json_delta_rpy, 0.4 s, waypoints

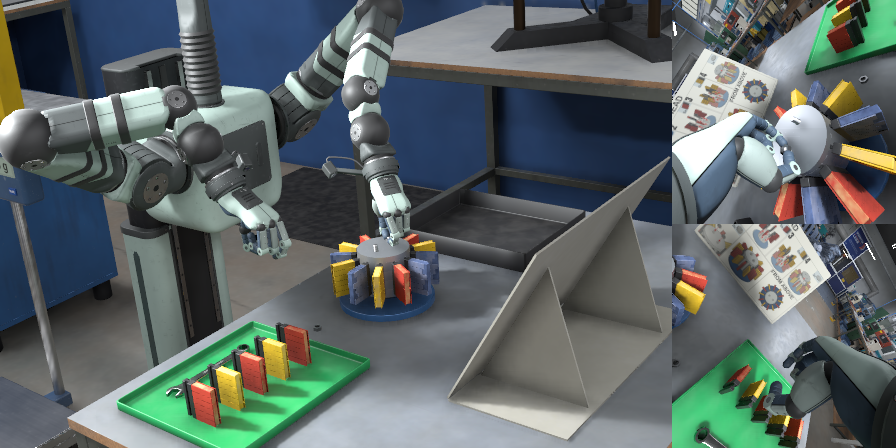R 428 -274 182, 2 1 -100, 100 -3 2, 13, tips 14 21 90, 14 58 91, 5 36 62, -8 34 55. L 458 6 103, 0 1 -100, -83 56 1, 2, tips 15 -30 90, 15 -51 91, 6 -37 54, -8 -34 49. Base. Camera 1416 -1276 784, -60 71 -37, 79 61 -9

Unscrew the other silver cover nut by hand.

{"right": {"position": {"x": -0.1, "y": 0.3, "z": -0.1}, "grip": 0.18, "thumb": {"thumb_x": 0.0, "thumb_y": -0.1, "thumb_z": 0.0}, "index": {"index_x": -0.5, "index_y": 0.0, "index_z": -0.3}, "middle": {"middle_x": -0.1, "middle_y": 0.2, "middle_z": -0.2}, "ring": {"ring_x": 0.0, "ring_y": -0.9, "ring_z": 0.0}}, "left": {"position": {"x": -0.2, "y": -2.0, "z": 0.6}, "rotation": {"roll": -0.1, "pitch": -0.7, "yaw": 50.3}, "grip": 0.00, "thumb": {"thumb_x": 0.8, "thumb_y": -4.8, "thumb_z": -1.9}, "index": {"index_x": 0.9, "index_y": 5.5, "index_z": -2.5}, "middle": {"middle_x": 0.0, "middle_y": -0.5, "middle_z": -1.0}, "ring": {"ring_x": 0.0, "ring_y": 0.0, "ring_z": -0.1}}, "base": {"forward": 0.0, "left": 0.1, "turn_left": 0.0}}
